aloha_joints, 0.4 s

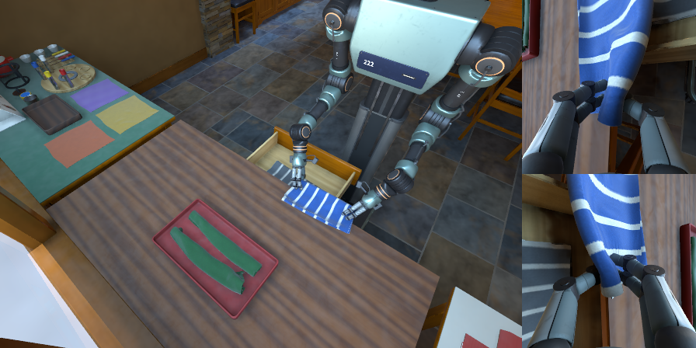R joints -23 -5 101 30 -50 -25, 399 -116 801, 52 42 -74, 82 0 57, 0, tips 0 -6 143, 12 9 146, -12 8 145. L joints -23 -6 102 28 -49 -25, 400 113 802, 53 -41 -75, -82 0 -58, 0, tips 0 6 143, 12 -9 146, -12 -8 145. Torso joints 825. Base. Camera 1022 160 1724, -49 -38 -78, -62 79 0
[-0.404, -0.105, 1.776, 0.488, -0.854, -0.431, 0.00, 0.000, 0.006, 0.143, 0.012, -0.009, 0.146, -0.012, -0.008, 0.145, -0.396, -0.079, 1.768, 0.526, -0.865, -0.437, 0.00, 0.000, -0.006, 0.143, 0.012, 0.009, 0.146, -0.012, 0.008, 0.145, 0.825, 0.000, 0.000, 0.000]

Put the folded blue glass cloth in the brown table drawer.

[-0.425, -0.106, 1.822, 0.489, -0.879, -0.420, 0.00, 0.000, -0.009, 0.135, 0.012, 0.005, 0.139, -0.012, 0.005, 0.139, -0.424, -0.079, 1.822, 0.527, -0.890, -0.424, 0.00, 0.000, 0.009, 0.135, 0.012, -0.005, 0.139, -0.012, -0.004, 0.139, 0.825, 0.000, 0.000, 0.000]
